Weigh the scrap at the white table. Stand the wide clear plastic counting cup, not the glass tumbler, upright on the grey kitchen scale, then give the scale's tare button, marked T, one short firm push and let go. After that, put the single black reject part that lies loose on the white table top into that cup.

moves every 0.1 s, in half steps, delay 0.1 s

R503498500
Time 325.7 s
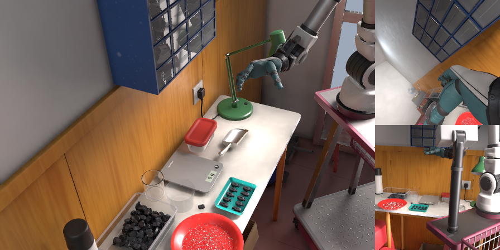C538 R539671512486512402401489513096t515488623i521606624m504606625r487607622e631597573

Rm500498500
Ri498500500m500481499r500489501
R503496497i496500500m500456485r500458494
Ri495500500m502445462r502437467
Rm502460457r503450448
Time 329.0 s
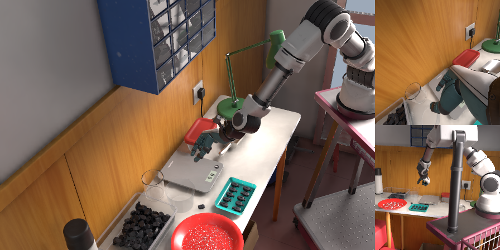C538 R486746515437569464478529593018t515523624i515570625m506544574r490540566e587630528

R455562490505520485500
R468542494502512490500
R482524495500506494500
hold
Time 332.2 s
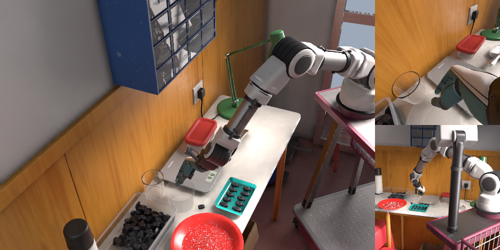C538 R470771512441576474493528596001t515535625i516559626m506544574r490540566e565658527

Rt500505500i501494500
R503494500t500505500
R503484503t500503499i500496499
R503470503t501507497i501492497m500500498r500500499
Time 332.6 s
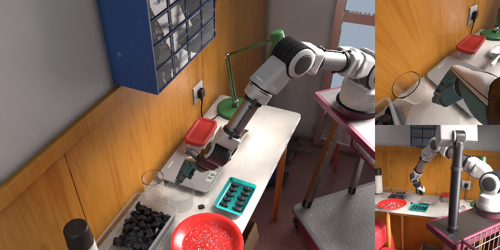C538 R470771512441576474493528596000t515539625i517554626m506544574r490540566e565658527

R501454504t501511495i502488495m500500497r500500497
R503446506t502512495m500500497
R503454506t502513496i502488496m500500497r500500497
R503466503m500500497r500500497
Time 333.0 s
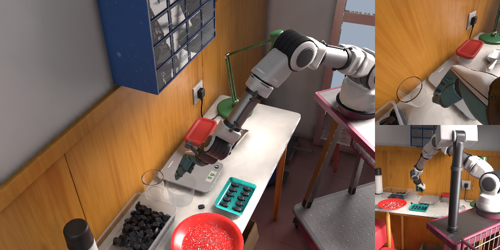C538 R470762513441576474493528596000t515540624i517553626m506544571r490540563e567651530

R501480501t501511496i501488495m500500497
Rm500500497r500500497
hold
Rt502512496m500500497r500501497
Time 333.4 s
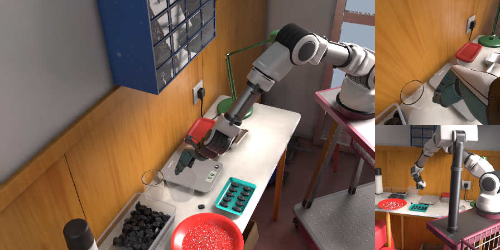C538 R470759513441576474493528596000t514540624i516553625m506544567r490540559e568649531

hold
hold
R506496521501502501500t503512496i502488496m500501498r500501499e503496497
R509496546501504501500e504488504
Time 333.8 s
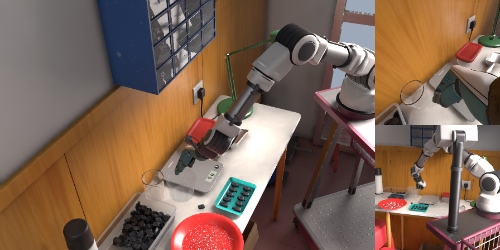C538 R470759514441576474493528596000t514540624i516553625m506544565r490541557e568649531

R514496574500506500500e504480519
R515496595500508500500r500501499e502474528
R517496610500508500500e502474531
R518498611500508500500e502476531
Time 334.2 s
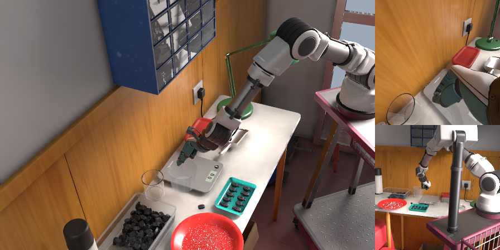C538 R472759528439576477497527596000t515540624i516553626m506545563r490542556e569645534

R518496608500508500500e500480530
R516502591500506500500e498488524
R512516563500504500500e491506508
R506532530e486524494
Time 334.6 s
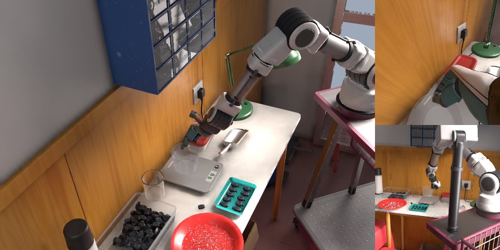C538 R476760551438576480502527596000t515540624i516553626m506545563r490543556e569641540

R504532507501502499500e486528488
R503522500t502509497i502491496
R501512499t501503499i501497499
R501504499t500499500i500501500
